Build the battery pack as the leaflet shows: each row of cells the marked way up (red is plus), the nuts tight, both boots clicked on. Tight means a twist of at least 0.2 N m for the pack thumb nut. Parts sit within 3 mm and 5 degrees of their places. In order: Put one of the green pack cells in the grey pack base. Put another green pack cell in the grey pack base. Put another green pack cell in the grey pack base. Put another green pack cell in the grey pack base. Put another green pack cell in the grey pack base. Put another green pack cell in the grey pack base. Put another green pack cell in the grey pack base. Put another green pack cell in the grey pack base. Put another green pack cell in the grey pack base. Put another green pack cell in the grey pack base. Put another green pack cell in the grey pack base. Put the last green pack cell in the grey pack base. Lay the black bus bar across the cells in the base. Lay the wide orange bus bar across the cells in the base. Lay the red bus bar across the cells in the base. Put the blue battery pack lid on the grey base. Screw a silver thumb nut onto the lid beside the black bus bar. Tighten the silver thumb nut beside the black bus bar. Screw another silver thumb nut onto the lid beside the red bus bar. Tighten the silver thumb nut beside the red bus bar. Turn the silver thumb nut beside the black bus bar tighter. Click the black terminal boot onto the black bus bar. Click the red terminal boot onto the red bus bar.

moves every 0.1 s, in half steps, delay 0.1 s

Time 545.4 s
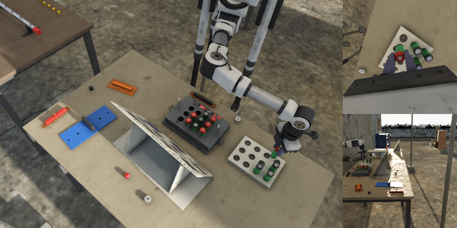C554 R613731380500600499509499400025e541669436

R407468567
R406468569
R405468570
R406468569
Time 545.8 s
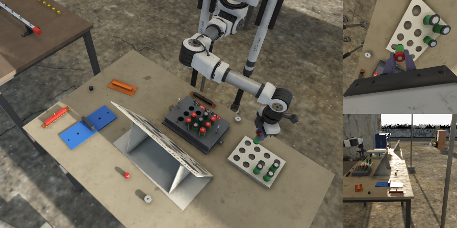C554 R595725394500600499509499400025e521664448

R406468569e417488578
R406468569
R405472570
R405474570
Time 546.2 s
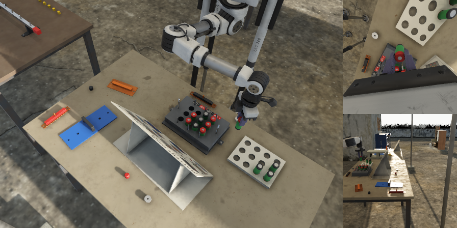C554 R576718407500600499509499400025e505661465

R403480569
R403486569
R403496569
R406510569
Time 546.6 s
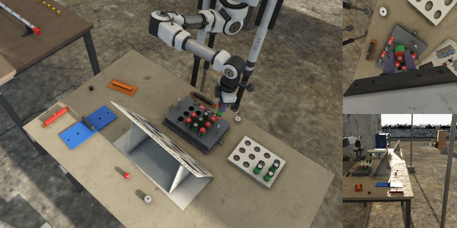C554 R556716421500600499509499400025e493661487

R415538563
R429562553
R454570534501500498500
R477564516
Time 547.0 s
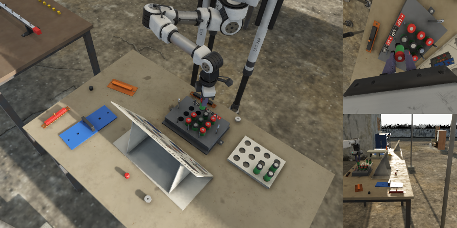C554 R542726432500600499509499400025e487668504

R495540504
hold
hold
hold
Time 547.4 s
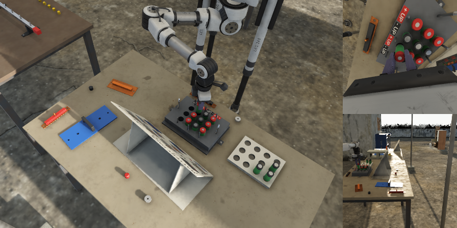C554 R541731432500600499509499400025e486670505

hold
R500500500
R500504500
R500508500
R500512500
R500512500
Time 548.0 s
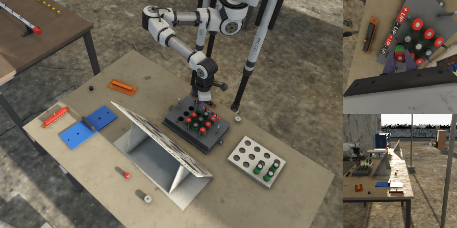C554 R541732432500600499509499400025e486671505

R500512500
R500510500
R500510500
R500510500
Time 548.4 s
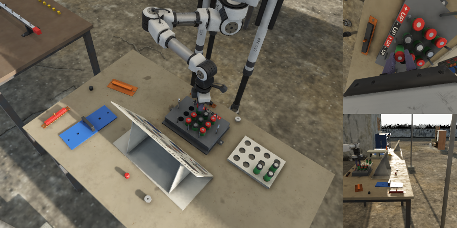C554 R541734432500600499509499400025e486672505

R500512500
R500512500
R500510500
R500510500
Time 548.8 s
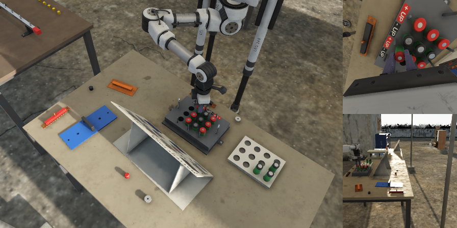C554 R541737432500600499509499400025e486673505

R500510500
R500510500
R500510500e500510500
R500510500e498512499
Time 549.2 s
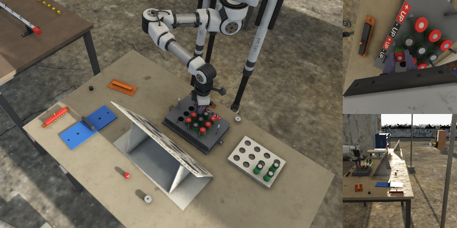C554 R541739432500600499509499400025e486675505

R500510500
R500510500
R501514503500500500515
R500508500500500500509
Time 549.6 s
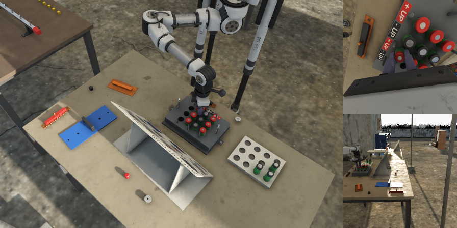C554 R541741432500600499509499400025e486676504

hold
hold
hold
hold
